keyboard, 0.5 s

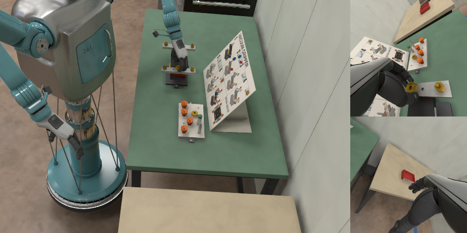R -275 1045 832, 0 100 0, 88 0 -47, 96, tips 15 -12 123, 21 106 124, 4 106 125. L 113 1218 1486, 0 100 0, -56 0 83, 24, tips 15 -28 124, 21 -67 125, 4 -66 125. Base. Camera 2198, 6 72 69, 100 -8 0

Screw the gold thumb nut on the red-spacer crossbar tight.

L> a1 f1 q16 z7 thumb 1 8 1 index 1 -7 1 middle -1 -6 1
